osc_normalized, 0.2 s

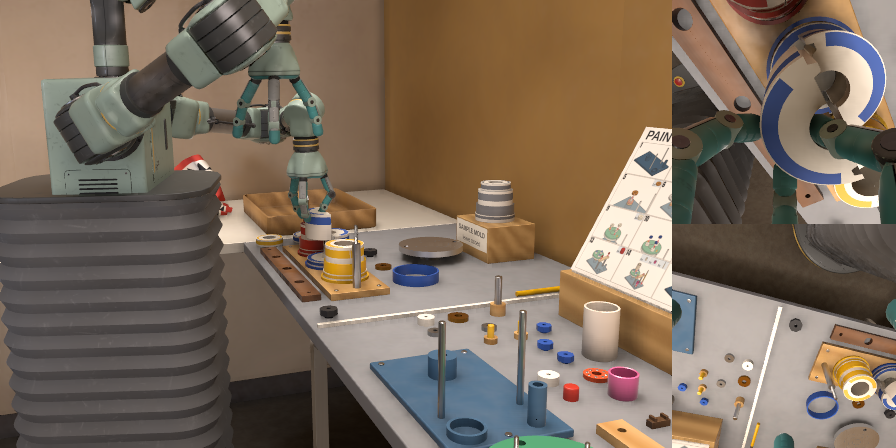R 342 -171 370, 0 0 -100, 0 100 0, 142, tips 0 -82 147, 71 41 147, -71 41 147. L 392 232 142, 2 2 -100, 96 27 3, 32, tips 0 25 146, 21 -11 146, -20 -11 146. Base. Camera 400 -1418 473, 3 98 -21, 100 -4 -2

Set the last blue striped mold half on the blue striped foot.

[0.000, 0.000, 0.000, 0.000, 0.000, 0.000, -1.00, 0.000, 0.000, 0.000, 0.000, 0.000, 0.000, 0.000, 0.000, 0.000, -0.001, 0.005, -0.132, 0.000, 0.000, 0.000, 0.76, 0.000, 0.000, 0.000, 0.000, 0.000, 0.000, 0.000, 0.000, 0.000, 0.000, 0.000, 0.000]
